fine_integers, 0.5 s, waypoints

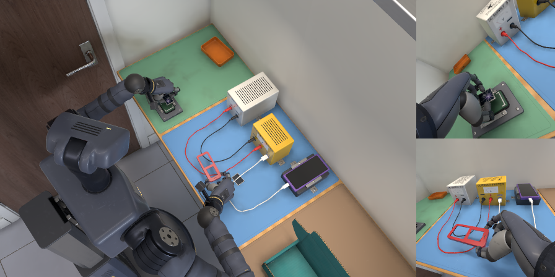R 390 -82 924, 15 69 -71, 98 -20 1, 28, tips 16 17 124, 15 76 125, 6 45 63, -10 43 56, -22 41 51. L 457 303 904, 1 2 -100, -99 13 -1, 15, tips 18 -27 106, 17 -70 108, 6 -45 63, -10 -42 56, -22 -41 51. Base. Camera 46 -470 2372, 27 33 -91, 78 -63 0
39010,-8240,92408,-19575,-16030,-8167,2847,1582,1701,12443,1518,7596,12545,635,4500,6290,-1031,4276,5619,-2197,4147,5064,45662,30277,90357,-20577,23412,106,1523,1768,-2703,10646,1691,-6965,10758,619,-4487,6298,-964,-4174,5604,-2164,-4128,5084,0,0,0

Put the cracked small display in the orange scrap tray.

39044,-8232,92390,-19575,-16027,-8161,1359,1582,3901,12043,1740,5347,12055,637,4454,6315,-1066,4221,5601,-2141,4101,5086,55898,32658,91210,-17145,23305,1529,6,1763,-3120,10496,1717,-6566,10621,620,-4498,6301,-1017,-4273,5553,-2144,-4175,5089,-2,-1,-4
